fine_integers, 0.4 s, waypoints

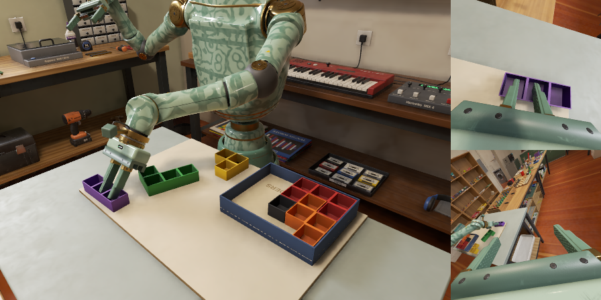R 435 -410 1135, 79 45 -42, 39 -89 -23, 110. L 738 192 836, 64 2 -77, 2 -100 0, 28. Camera 1000 815 1275, -64 -60 -48, -67 74 -3
43492,-41035,113522,-23297,-3049,-13926,11000,73788,19237,83621,-29431,-330,-10707,2764

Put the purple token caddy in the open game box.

43456,-41002,113535,-23293,-3050,-13931,11000,73788,19235,83639,-29431,-336,-10711,0
